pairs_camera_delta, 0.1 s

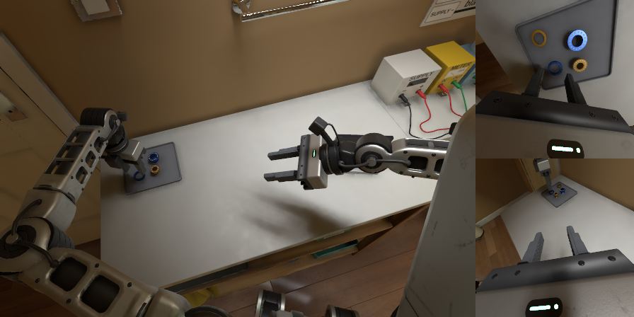R 79 18 599, -82 14 55, 21 -83 52, 47. L -300 30 758, 4 54 84, 98 17 -15, 42. Base. Camera 690, -4 -54 -84

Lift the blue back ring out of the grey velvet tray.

R: position x=+0 y=+0 z=+1 rotation rx=-0.1 ry=-0.3 rz=+0.2 | L: position x=+0 y=+0 z=+0 | base forward=+0 left=+0 turn_left=+0.0
